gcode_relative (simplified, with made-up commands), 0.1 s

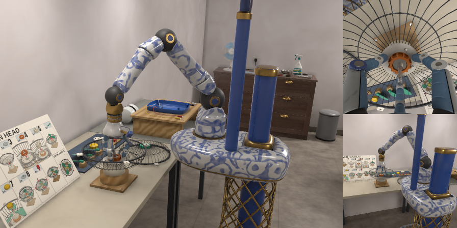R 395 310 116, 1 0 -100, 79 62 0, 62, tips 0 -39 147, 33 19 147, -34 19 146. Base. Camera -200 1497 682, 28 -92 -28, -95 -30 4

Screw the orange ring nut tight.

G91 G1 X0.6 Y-0.8 Z-0.4 A0.2 B-0.4 C12.0 S62.1
